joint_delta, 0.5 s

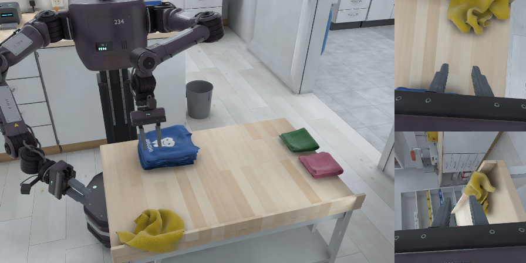R joints 81 41 -122 65 24 18 -1, 730 -161 944, 66 69 -28, -14 -26 -96, 30. L joints 100 24 -104 97 -71 -19 -19, 577 65 981, 47 1 -88, 0 -100 0, 40. Torso joints 745. Base. Camera 1563 -74 1713, -79 24 -56, 28 96 2

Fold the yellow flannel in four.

R423453541360591629490500 B500500500
